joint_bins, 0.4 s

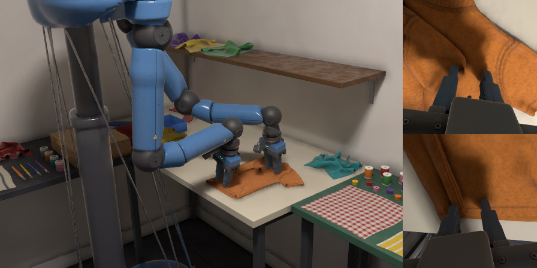R joints -18 -14 113 16 -99 1, 316 -73 30, -9 26 -96, 33 -90 -28, 32. L joints -34 26 64 -11 -90 54, 529 -36 28, 11 16 -98, 34 -93 -11, 34. Torso joints 686. Base. Camera -135 -1525 766, 24 91 -34, 96 -27 -5

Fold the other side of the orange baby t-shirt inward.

123 127 131 103 126 129 88 131 126 132 143 140 127 92 128 128 128 128
